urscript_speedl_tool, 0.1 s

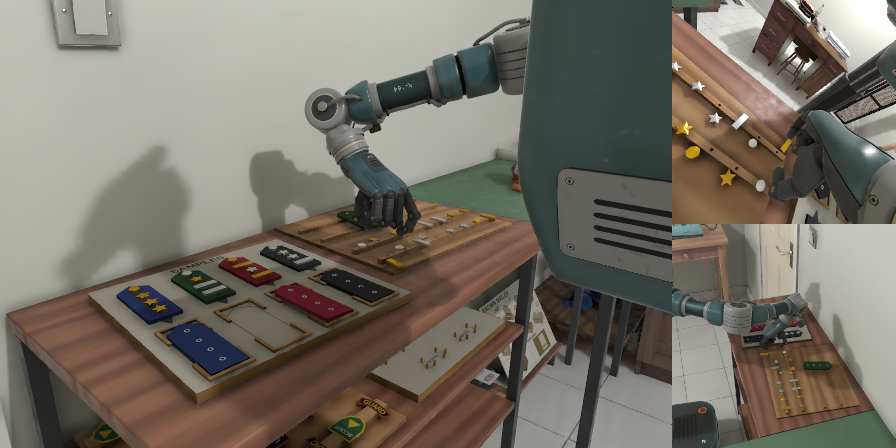R 79 274 805, 0 100 0, 77 0 -64, 32, tips 16 15 108, 16 79 109, 6 43 74, -10 40 66, -21 39 59. Base. Camera 1175, 0 30 95, 100 1 0

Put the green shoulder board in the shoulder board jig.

speedl(in_tool([0.064, -0.061, 0.001, 0.08, 0.01, -0.74]), a=5)
rq_move(171)
set_thumb([0.000, 0.000, 0.000])
set_index([0.000, 0.000, 0.000])
set_middle([0.000, 0.000, 0.000])
set_ring([0.000, 0.000, 0.000])
set_little([0.000, 0.000, 0.000])
set_base([0.000, 0.000, 0.00])
